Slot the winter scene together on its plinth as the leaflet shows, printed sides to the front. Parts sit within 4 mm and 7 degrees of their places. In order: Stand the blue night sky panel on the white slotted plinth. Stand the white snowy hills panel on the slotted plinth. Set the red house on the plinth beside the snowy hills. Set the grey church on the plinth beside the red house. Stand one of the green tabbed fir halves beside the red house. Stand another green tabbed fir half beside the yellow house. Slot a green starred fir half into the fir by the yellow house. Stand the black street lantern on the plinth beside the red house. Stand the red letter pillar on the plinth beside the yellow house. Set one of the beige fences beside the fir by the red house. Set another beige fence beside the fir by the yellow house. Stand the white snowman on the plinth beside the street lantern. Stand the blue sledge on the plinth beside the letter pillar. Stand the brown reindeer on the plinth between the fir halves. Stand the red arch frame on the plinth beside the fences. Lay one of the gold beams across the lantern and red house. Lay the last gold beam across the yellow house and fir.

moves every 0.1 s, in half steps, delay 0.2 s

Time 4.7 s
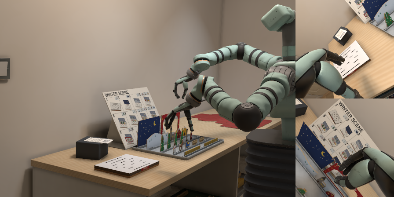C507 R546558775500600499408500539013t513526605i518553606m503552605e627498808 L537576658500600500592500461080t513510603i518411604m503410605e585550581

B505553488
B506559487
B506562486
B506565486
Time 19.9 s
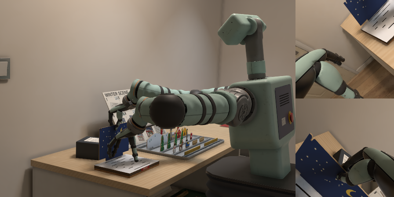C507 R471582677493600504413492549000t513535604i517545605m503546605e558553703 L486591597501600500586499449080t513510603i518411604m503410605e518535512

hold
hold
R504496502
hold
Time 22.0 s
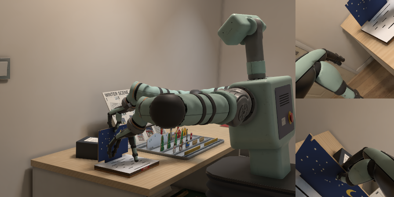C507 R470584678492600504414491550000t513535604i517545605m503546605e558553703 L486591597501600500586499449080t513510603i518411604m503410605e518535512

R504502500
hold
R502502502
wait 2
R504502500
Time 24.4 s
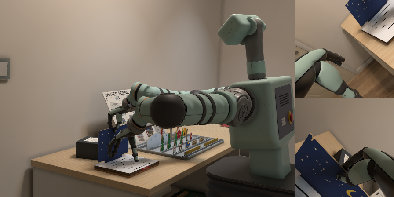C507 R470585678492600504413491548000t513535604i517545605m503545605e559554704 L486591597501600500586499449080t513510603i518411604m503410605e518535512

hold
hold
hold
R506502499502500502500
R508508497502500504500
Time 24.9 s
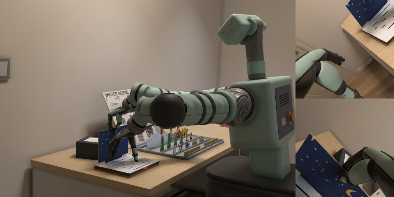C507 R471585678492600504413491548000t513535604i517545605m503545605e559554704 L486591597501600500586499449080t513510603i518411604m503410605e518535512

R506508499
R504506500
hold
hold
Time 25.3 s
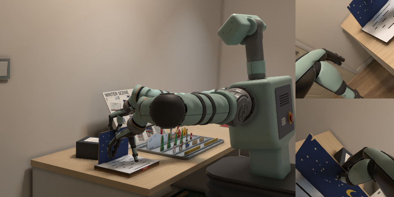C507 R471587678490599504413489548000t513535604i517545605m503545605e559555704 L486591597501600500586499449080t513510603i518411604m503410605e518535512

hold
Rt501506498i500496498m500498499
Rt501500500i500499500m500499500
Rt500499500i500501500m500501500
Rt500498500i500502500m500502500
Rt500498500i500502500m500503500
Rt500497500i500503500m500503500
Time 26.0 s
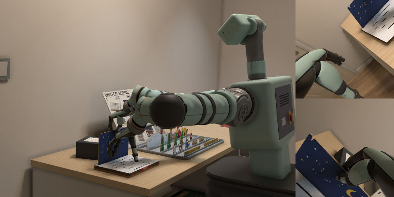C507 R471588678490599504413489548002t513533604i517547606m503547605e559556704 L486591597501600500586499449080t513510603i518411604m503410605e518535512

Rt500496500i500504500m500504500
Rt500496500i500504500
hold
hold
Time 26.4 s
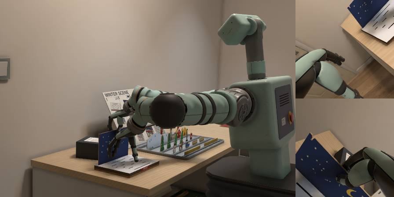C507 R471588678490599504413489548009t513529604i517551605m503551605e559556704 L486591597501600500586499449080t513510603i518411604m503410605e518535512

R502486500t499499501m500501501
R502464500
R507450505502500500500t500499500
R514448516
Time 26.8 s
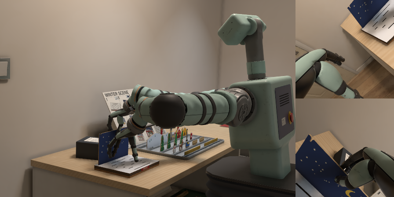C507 R471584678490599504413489548013t513527605i517552606m503552605e559554704 L486591597501600500586499449080t513510603i518411604m503410605e518535512

R526458533502502502500
R542478557502502504500
R554496575503502506500e550514570
R561508583505502509500e562518575
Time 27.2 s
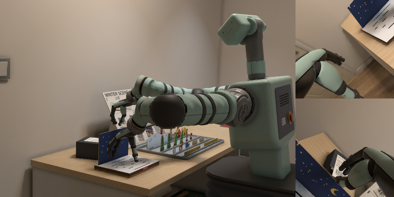C507 R476576685488599506414487549013t513527604i517552606m503552606e563553712 L486591597501600500586499449080t513510603i518411604m503410605e518535512

R564516588505502509500e572522573
R563520588505502509500
R563522586507502509500
R563524586507502509500
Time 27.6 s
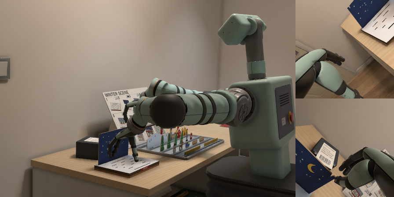C507 R489580704481598510415479549013t513526604i517552606m503552606e579557728 L486590597501600500586499449080t513510603i518411604m503410605e518535512

R563524588507504511500
R563526588507504511500
R563526586507502509500e592500537
R563526584507502509500e591494530
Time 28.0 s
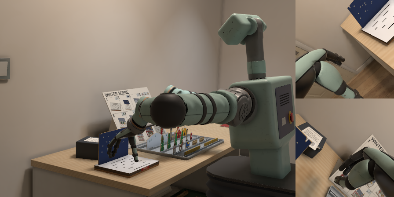C507 R502585723474595516419469549013t513526604i517552606m503552606e599561739 L486591597501600500586499449080t513510603i518411604m503410605e518535512

R563526586505502509500e590492524
R561524585505502509500e587490518
R557524579505502509500e575488511
R550524570503502506500
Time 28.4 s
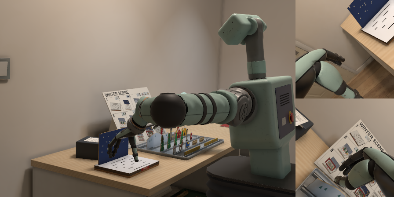C507 R515591742467592520422462549013t513526604i517552606m503552606e619559745 L486591597501600500586499449080t513510603i518411604m503410605e518535512

R538526553502502504500
R523528531502502502500
R509520511
R504508502
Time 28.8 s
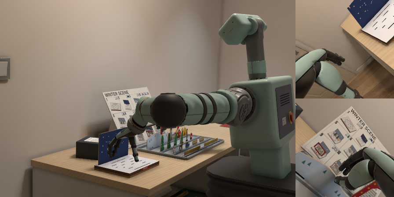C507 R523598754464591522424458549013t513526604i517552606m503552606e630558745 L486590597501600500586499449080t513510603i518411604m503410605e518536512

hold
hold
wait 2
R500496498
R498496498
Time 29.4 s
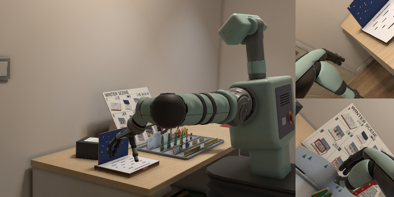C507 R524599754465591523424458549013t513526604i517552606m503552606e630559745 L486590597501600500586499449080t513510603i518411604m503410605e518536512

hold
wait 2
Rt500505500i500502500m501502500
Rt500508498
Rt500508498i500502500m501502500
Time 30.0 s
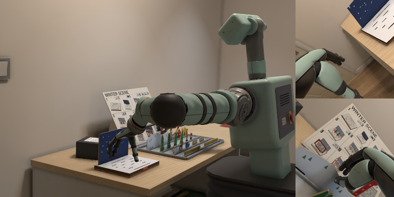C507 R523599754465591523424458549013t513527604i517552606m503552606e630559745 L486590597501600500586499449080t513510603i518411604m503410605e518536512

Rt501508498i500502500m500502500
Rt501507498i500502500m500502500
Rt501506499i500502500m500502500
Rt501506498i500502500m500502500
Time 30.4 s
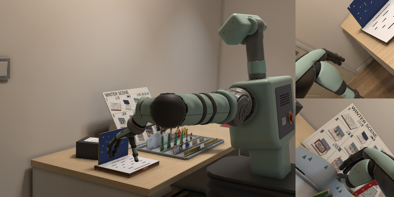C507 R523599754465591523424458549007t513536602i517555606m504555606e630559745 L486591597501600500586499449080t513510603i518411604m503410605e518536512

Rt501506498i500502500m500502500
Rt501505498i500502500m500502500
Ri500502500m500502500
Ri500502499m500502499
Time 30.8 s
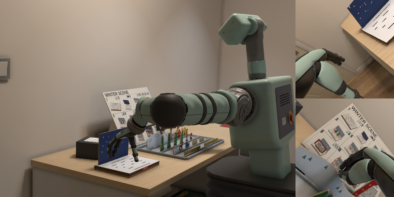C507 R523599754465591523424458549002t515543600i517557606m504557606e630559745 L486590597501600500586499449080t513510603i518411604m503410605e518536512

Ri500502500m500502500
R502498498i500503500m500503500
R502504500500498500500t500501500i500504500m500503500
R502510502m500503500
R502518500i500503500m500503500
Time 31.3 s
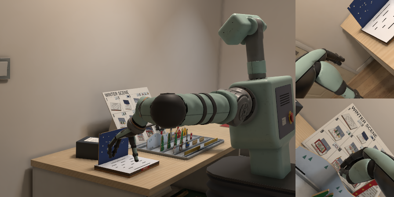C507 R523600754465591522423458549004t515545599i517562605m504561605e630559745 L486590597501600500586499449080t513510603i518411604m503410605e518536512

R502526498m500503500
R502528500
R502526500
R502514498
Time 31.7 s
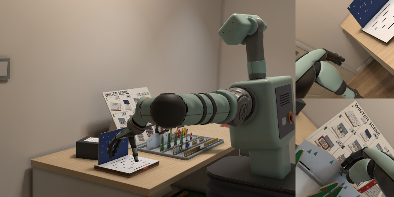C507 R523605755465591522423458548006t515546600i517564605m504564605e630562744 L486591597501600500586499449080t513510603i518411604m503410605e518536512

hold
hold
Rt501506496i500497500m500496500
hold
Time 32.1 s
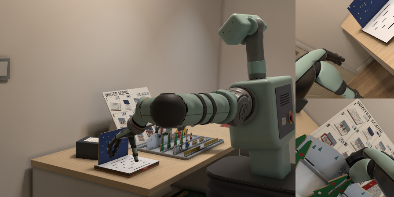C507 R523608754464591522423458548006t515546600i517564605m504565605e630564743 L486590597501600500586499449080t513510603i518411604m503410605e518536512

Rt501506496i500497500
Ri500498500
Rt502505496i501497500m499499500
Rt502506495m499498499
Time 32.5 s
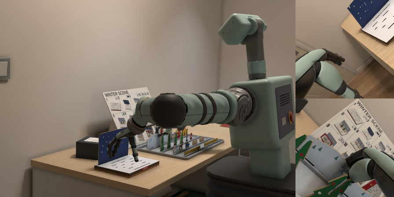C507 R523608754464591522423458548000t517551596i518562605m504562605e630564743 L486590597501600500586499449080t513510603i518411604m503410605e518536512

Rt502506495i501497500
Rm500497499
R502498500t500503499i499496500
Rm501496500
hold
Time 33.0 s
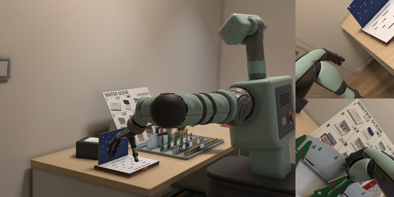C507 R523608755464591522423458548000t517553594i518562606m503561605e630564743 L486590597501600500586499449080t513510603i518411604m503410605e518536512

hold
R502492500
R502484500
R500472498
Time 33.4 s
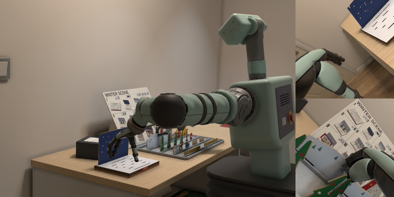C507 R523607755464591522423458548000t517552595i518561606m504561606e630564744 L486591597501600500586499449080t513510603i518411604m503410605e518536512

R500468498
R502478498
Rt499500500m499502500
Rt499499500m499502499
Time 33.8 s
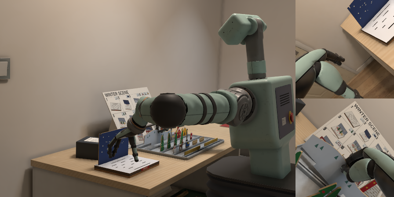C507 R523602754464591522423458548000t517552595i518562606m504560606e630561744 L486590597501600500586499449080t513510603i518411604m503410605e518536512

R502496500t498499500m499502499
R502492498t498500500m500502499e498492504
R503478494t499502500i500498500m501500500e497484506
R503460488t500503499
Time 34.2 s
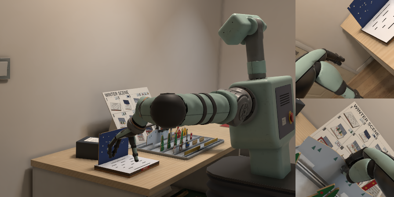C507 R523602754464591522423458548000t516550596i518560606m503562605e630560745 L486590597501600500586499449080t513510603i518411604m503410605e518535512

R506442468500498500500
R508434447
R510436429500498500500
R507442418
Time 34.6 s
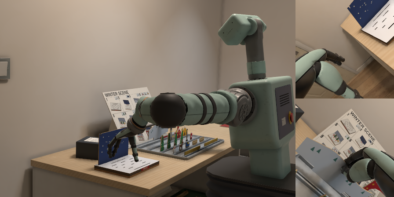C507 R524591748464591522423458548000t516551596i518561606m504563605e630555746 L486590597501600500586499449080t513510603i518411604m503410605e518535512

R502458412498496498500e466500500
R497472405e452510497
R491488402498496498500
R483500403498494498500
